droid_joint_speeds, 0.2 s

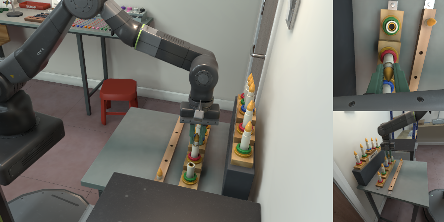R joints 76 56 52 0 72 -94, 152 -653 121, 0 0 -100, -30 95 0, 17. Torso joints 420. Base. Camera -545 -816 680, 78 30 -54, 38 -93 4

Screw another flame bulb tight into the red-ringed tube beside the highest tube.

[0.01, 0.02, -0.03, 0.01, 0.04, 2.07, 0.88, 0.000, 0.000, 0.000, 0.00]
